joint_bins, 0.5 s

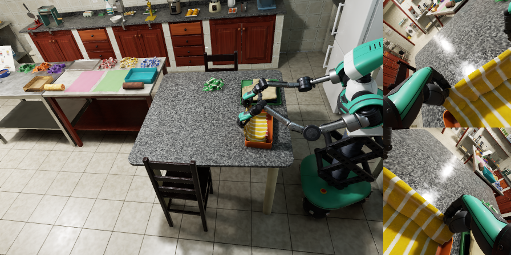R joints 67 9 -36 63 21 -76 25, 705 -103 898, -1 0 -100, 100 2 -1, 0, tips 15 48 121, 17 59 125, 4 55 124, -13 53 122, -27 55 109. L joints 69 12 -37 61 26 -75 22, 714 116 912, 1 0 -100, -100 7 -1, 0, tips 10 -48 120, 18 -58 125, 4 -60 126, -12 -53 122, -27 -54 109. Torso joints 224. Base. Camera 625 1404 2109, 25 -69 -68, -96 -23 -13

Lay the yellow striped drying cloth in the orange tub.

129 126 128 118 127 135 126 0 128 128 128 128 128 128 128 128 128 128 128 128 128 128 128 129 125 127 118 127 135 126 0 128 128 128 128 128 128 128 128 128 128 128 128 128 128 128 128 128 128 128
